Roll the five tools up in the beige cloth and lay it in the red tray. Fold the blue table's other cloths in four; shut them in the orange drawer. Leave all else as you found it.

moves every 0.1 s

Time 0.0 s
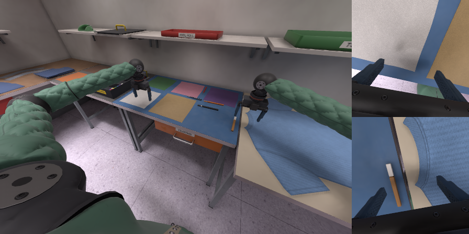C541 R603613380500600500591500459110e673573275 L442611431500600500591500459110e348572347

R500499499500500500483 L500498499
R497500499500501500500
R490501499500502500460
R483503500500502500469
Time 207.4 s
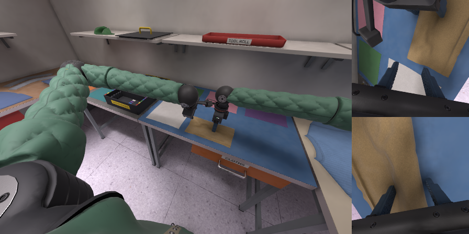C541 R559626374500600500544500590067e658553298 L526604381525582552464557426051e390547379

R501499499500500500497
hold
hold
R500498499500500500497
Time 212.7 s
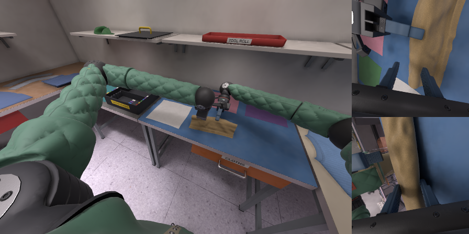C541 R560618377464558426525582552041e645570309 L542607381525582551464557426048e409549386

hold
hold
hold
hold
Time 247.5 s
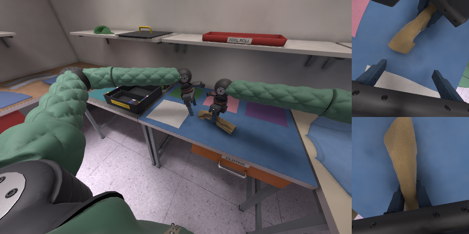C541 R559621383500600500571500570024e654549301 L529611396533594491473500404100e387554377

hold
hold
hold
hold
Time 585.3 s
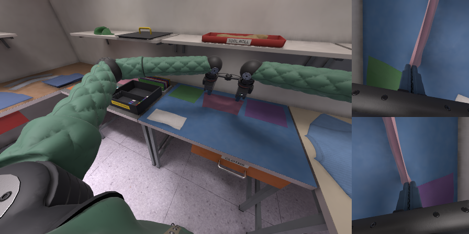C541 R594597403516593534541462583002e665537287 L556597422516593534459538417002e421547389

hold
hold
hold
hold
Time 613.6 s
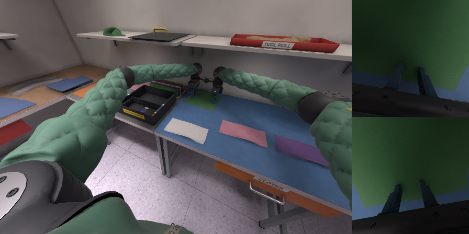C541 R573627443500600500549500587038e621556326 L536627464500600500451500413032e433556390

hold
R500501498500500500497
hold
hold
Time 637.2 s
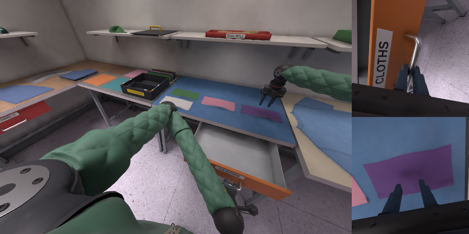C541 R645612409500600500590500456037e667545285 L560653306535561571475579444012e486598378

L494500487496500502500e506493501
L495500488496500502500e504496500
L495500488496500502500e504495501
L495500488496500501500e503497500
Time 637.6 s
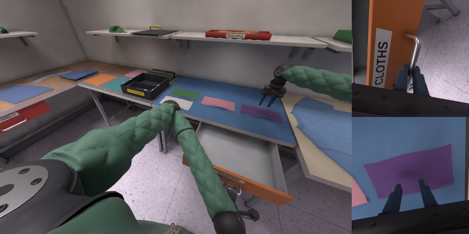C541 R645612409500600500590500456037e667545285 L558653302534565568473576440012e491596377

L496500489496500501500e501497501
L497500491e500498501
L498500494498501501500e498498502
L499500496498501500500e496499501
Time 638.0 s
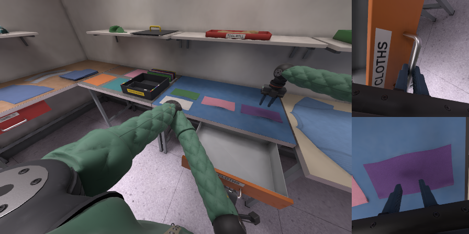C541 R645612409500600500590500456037e667545285 L557653299533567566472574439012e493596376

hold
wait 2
L500500499499500500512
hold
hold
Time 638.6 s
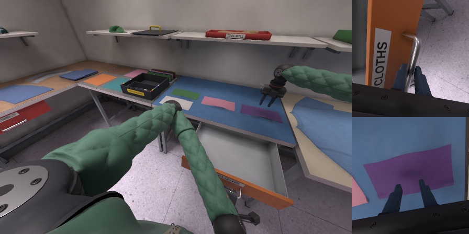C541 R645612409500600500590500456037e667545284 L557653299533568566472573438024e493596376

hold
L500499500500500500508
hold
L499497498
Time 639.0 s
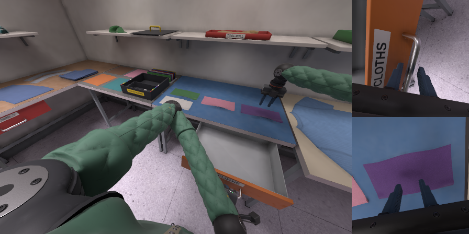C541 R645612409500600500590500456037e667545285 L557654299532568566472573438032e493596376

L497491493497500501500e499494503
L496484488494500502503e502487504
L498477487491500504500e505473507
L499473489488500506500e506457510
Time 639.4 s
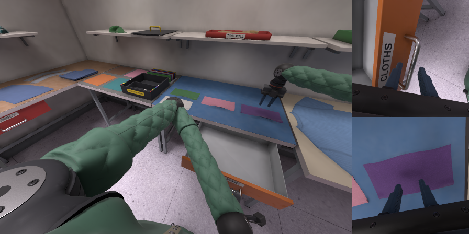C541 R645612409500600500590500456037e667545284 L556647294529576558469565431035e495591377

L502471494486500507500e502443513
L504472498486500507500e495441514
L504471502486500507500e488434515
L503470506487500507500e478446515
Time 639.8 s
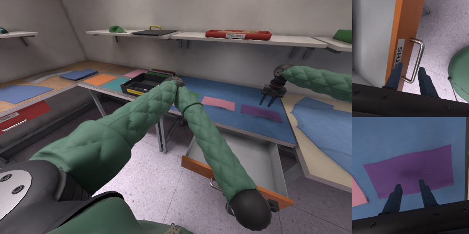C541 R645612409500600500590500456037e667545284 L558635294521588542463547420035e496566381

L503467512487500506500e463466516
L501466519488500506500e454479516
L500465523489500505500e452482515
Re496506505 L500466525489499505500e453484513
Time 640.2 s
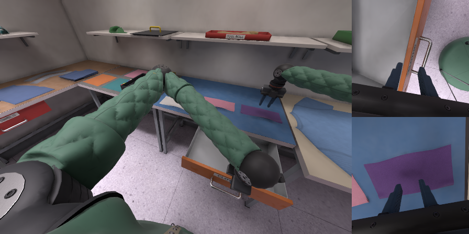C541 R645612409500600500590500456037e667544284 L559621302513596526460529413035e481554387

L495475528491496503500
L490481533493492502500
L485489537495489500500
L483493538497488500503
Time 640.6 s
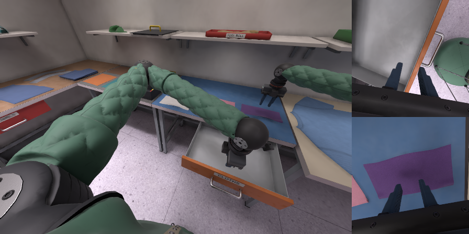C541 R645611409500600500590500456037e668544284 L555614316509598518470520407035e461550391

L481494539498487500500
L481494539497487499500
R499498499 L482495539497487499500
L482495540497486500500e452501499
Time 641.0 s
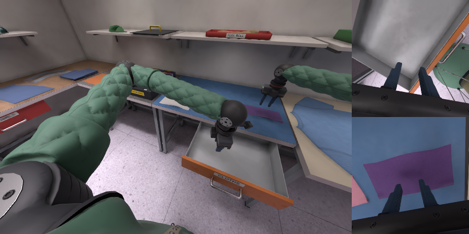C541 R646611409500600500590500456037e668544284 L547612333506599515489515402038e440551391

L482494539497487500500e456500497
L482494539498487499500e459502495
Re494502509 L482495538498487499500e462503495
L482495539497487500500
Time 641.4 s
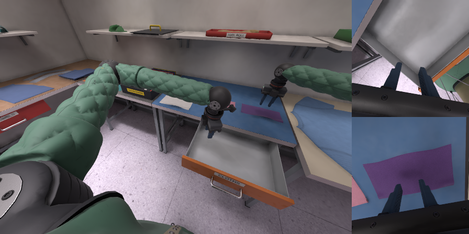C541 R646611409500600500590500456037e668544284 L540610350504599511508511401038e423550389

L482494539497487500500
L481495539497487499500
L482494539497487499500
L483495539497486500500
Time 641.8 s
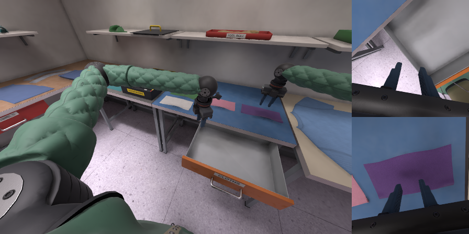C541 R646611409500600500590500456037e668544284 L533609367503600507527506404038e408551386

L483497539498486500500e480502494
Re495506508 L483498540499486500500e481501494
L482499540499486500500e482501494
L483501539499487500500
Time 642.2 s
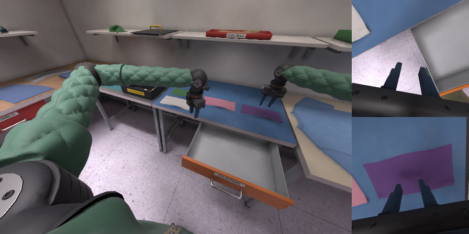C541 R646611409500600500590500456037e668544284 L525608384502600505546503411038e399550383

L484499540500487500500
L483501540500486500500
R500503499 L482501540499486500500
R500506499 L484501539499486500500
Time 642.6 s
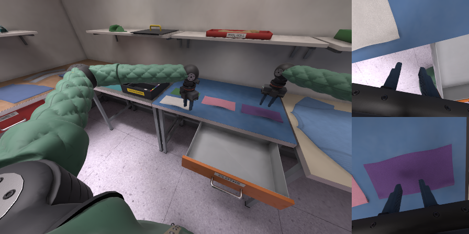C541 R646612409500600500590500456037e668544284 L518609401501600503563502422038e393551380

R501510499 L484501539499486500500e498501499
R502513499500499500500 L483501539499486500500
R501514499 L483500540500486500500
R501514500 L484501539500486500500
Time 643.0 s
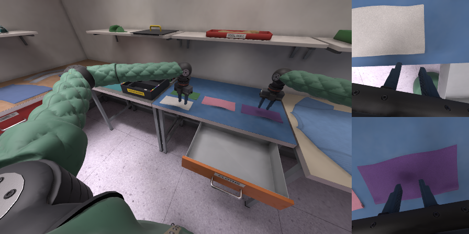C541 R646618409500600500590500456037e668547284 L511611418501600502578501437038e390552379

R501515500 L484500539499486500500
R501515499 L484500538499487500500
R500513499 L485500536500488501500e508501504
R500511499 L486500532500489501500e509500504
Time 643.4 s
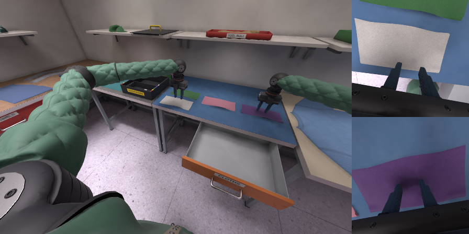C541 R647625409500600500590500456037e668551284 L505612434500600500588500453038e390553379

R500508498 L490499523500491500500
R500505498 L494499515500494500500
R500501499 L497498507
hold
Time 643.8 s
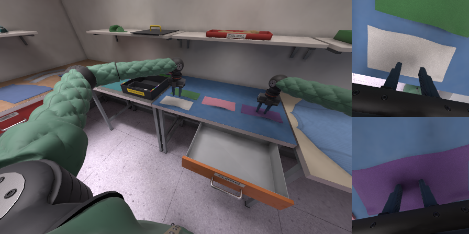C541 R647627409500600500590500456037e668552285 L502612441500600500591500459038e391553379

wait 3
L501498499
L502498499
L502498498
hold
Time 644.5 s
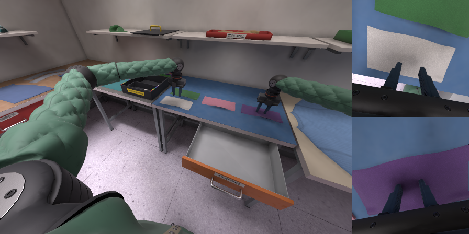C541 R647627409500600500590500456037e668552285 L502612441500600500591500459038e391553379

hold
hold
R500501499500500500496
hold
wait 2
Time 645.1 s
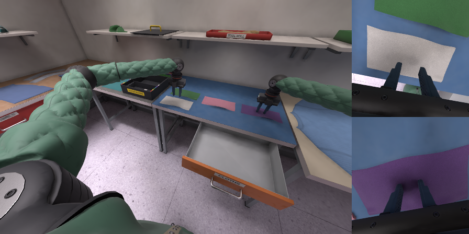C541 R647627409500600500590500456033e668552285 L502612441500600500591500459038e391553379

R501501499500500500497
L501498499
R501501498500500500496
hold
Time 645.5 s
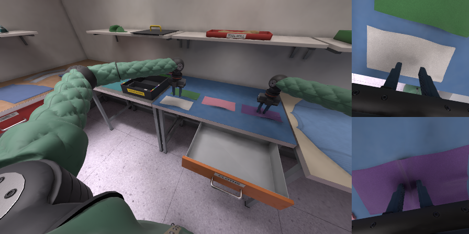C541 R647627409500600500590500456027e668552285 L503612441500600500591500459038e391553379

hold
R500501499
R500501499500500500496
hold
R501501498500500500497
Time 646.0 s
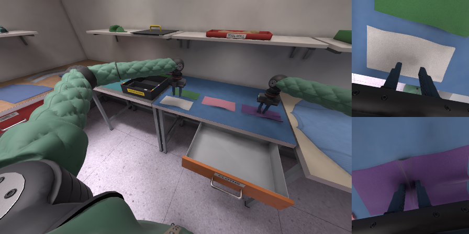C541 R647627409500600500590500456023e668552285 L503612441500600500591500459038e391553379

hold
R500501499500500500496
hold
R500501498500500500497
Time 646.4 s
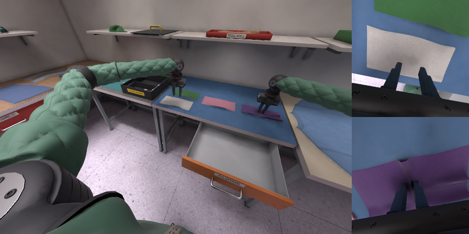C541 R647627409500600500590500456017e668552285 L503612441500600500591500459038e391553379

R501501498500500500492
R501501499500500500496
R501501499500500500503
R500501499500500500497
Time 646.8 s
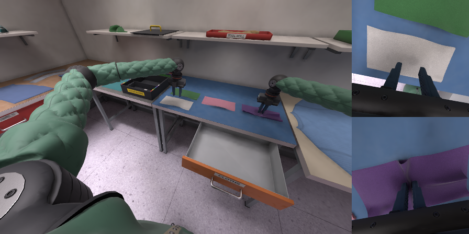C541 R647627409500600500590500456011e668552285 L503612441500600500591500459038e391553379

R500501499500500500497
hold
hold
R501501498500500500497
hold
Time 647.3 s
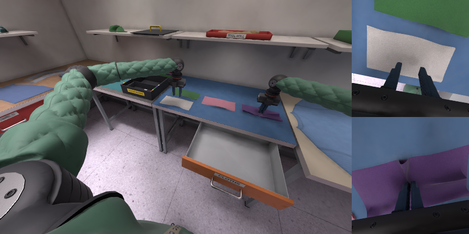C541 R647627409500600500590500456005e668552285 L503612441500600500591500459038e391553379

hold
R500501499
Re494503509
hold
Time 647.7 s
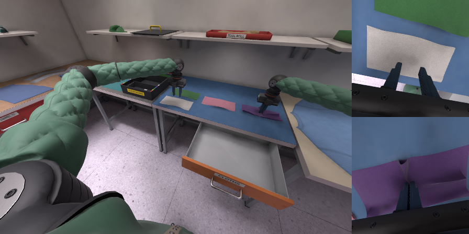C541 R647627409500600500590500456002e668552285 L503612441500600500591500459038e391553379

R500501499500500500505
hold
hold
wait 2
R500501499500500500510
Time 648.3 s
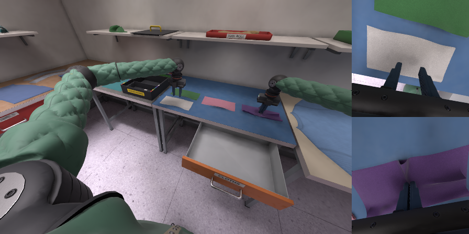C541 R647627409500600500590500456011e668552285 L503612441500600500591500459038e391553379

R500501499500500500508
hold
hold
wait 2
R500501499500500500510
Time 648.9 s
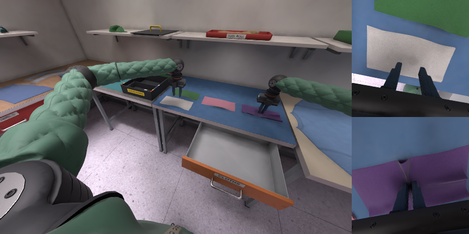C541 R647627409500600500590500456010e668552285 L503612441500600500591500459038e391553379

hold
hold
hold
R500501499500500500510
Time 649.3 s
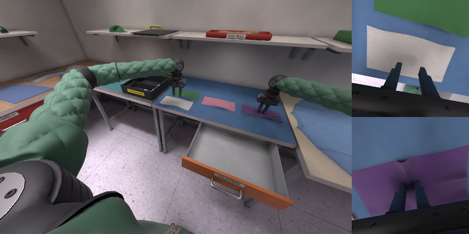C541 R647627409500600500590500456029e668552285 L503612441500600500591500459038e391553379

hold
hold
hold
R500501499500500500511
hold
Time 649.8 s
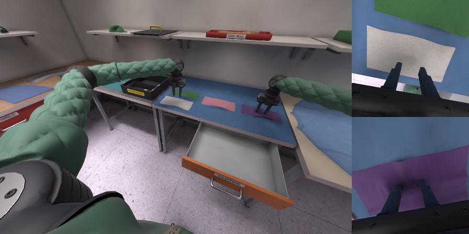C541 R647627409500600500590500456040e668552285 L503612441500600500591500459038e391553379

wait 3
R499500499
R500496498500500500497
R501489498
R505482497501500500496
R510479494
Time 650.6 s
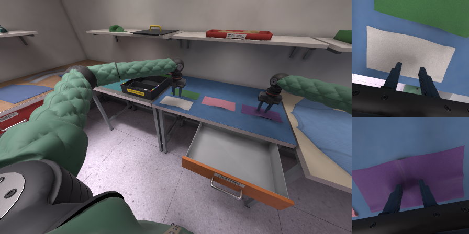C541 R647623409500600500590500456036e668550284 L502612440500600500591500459038e391553379

R518482489500500500496
R525489486e504498493
R530494485500500500496e505500492
R532496485e505504493
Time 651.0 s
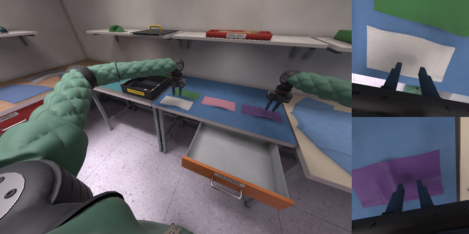C541 R657618404500600500590500456028e672547278 L502612440500600500591500459038e391553379

R529496485500499500495e505505492
R527496486e503504494
R521496488500500500500e501502499
R516498491
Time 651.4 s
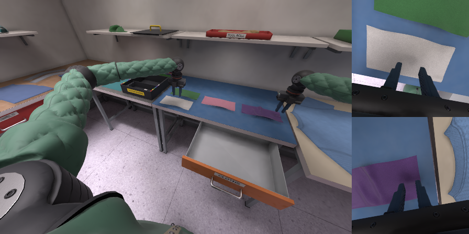C541 R668617399500600500590500457023e675546272 L502611440500600500591500459038e391553380

R510495495
hold
hold
hold
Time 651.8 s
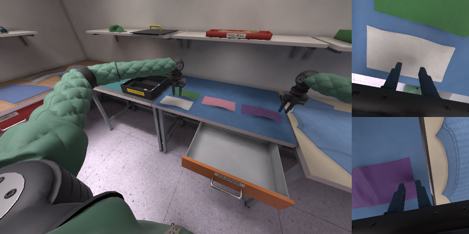C541 R671617398500600500590500457023e676546271 L502611441500600500591500459038e391553379

hold
hold
R501499498
hold
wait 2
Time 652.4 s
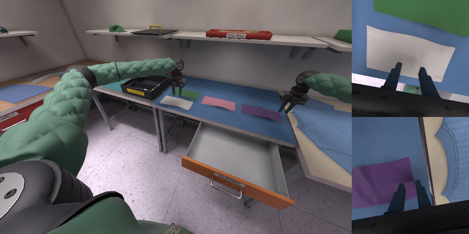C541 R671617398500600500590500457023e676547271 L502611440500600500591500459038e391553379

R499502499501500502500
R499506498501500503500
R500512496502499504500
R499515496503499505500
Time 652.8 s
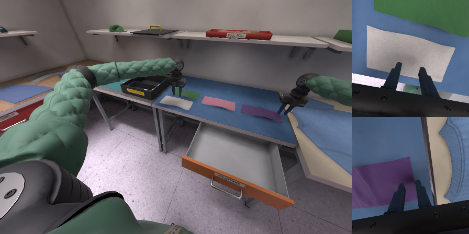C541 R671621397496600502590505458023e677549269 L502611441500600500591500459038e391553379

R500515496
R500513497501500502500
R499509499
R499505499
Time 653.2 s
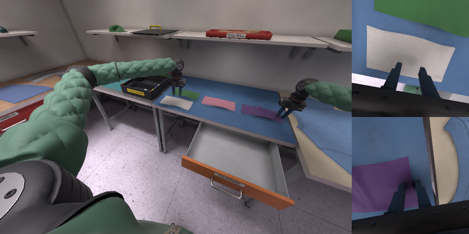C541 R670626396493600503590508458023e678553268 L502611441500600500591500459038e391553379

R499502499
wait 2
R499500499500500500496
R498500500
hold
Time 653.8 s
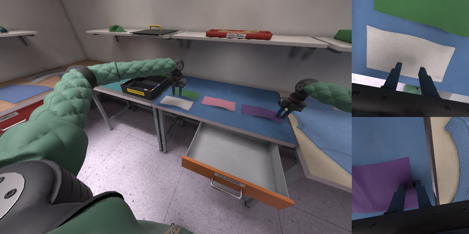C541 R670626397493600503590507458024e678553268 L502611441500600500591500459038e391553380

R497500500
R496500500
R496500501
R497500501500500501496
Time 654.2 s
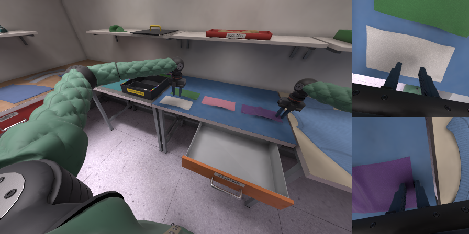C541 R670626397494600503590507458020e678553269 L502611441500600500591500459038e391553380

R496500501
R497500500500500500496
R497500500
R498500500501500500497
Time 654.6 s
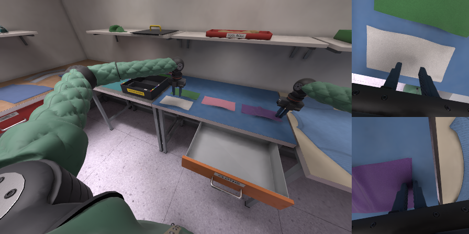C541 R669626398494600503590507458013e677553270 L502611441500600500591500459038e391553380

hold
R499500499500500501497
hold
R500501499500500500500
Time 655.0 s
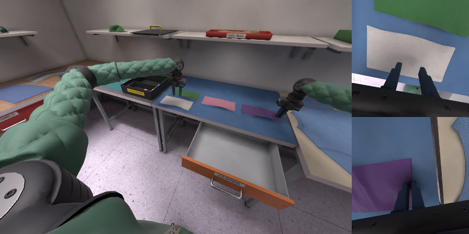C541 R668626398493600503590508458008e677554270 L502611441500600500591500459038e391553380

hold
R500499499500500500497
R498495499500500499500e495500511
R496491500e495497511
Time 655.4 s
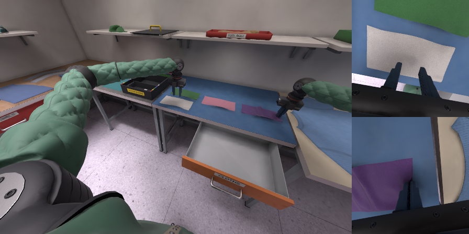C541 R668626398493600503590507458003e677553270 L502612441500600500591500459038e391553380

R494484501499501498500e493493513
R493480502499501498497
R491479503499500497500
R491480504499500497500
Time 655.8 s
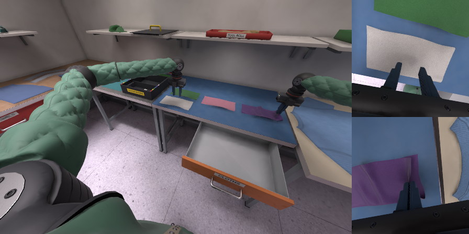C541 R665619399496600502590504457002e676548271 L502611440500600500591500459038e391553379

R491482504498500497505
R492486503
R494489502499500499500
R497492501500500499500
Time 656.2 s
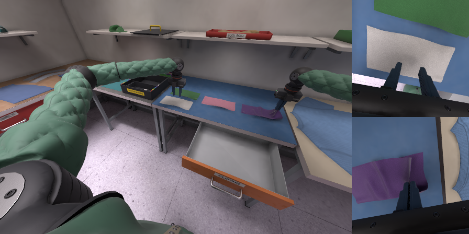C541 R662613401499600500590500457002e674546274 L502612440500600500591500459038e391553379

R498495500
hold
hold
hold
hold
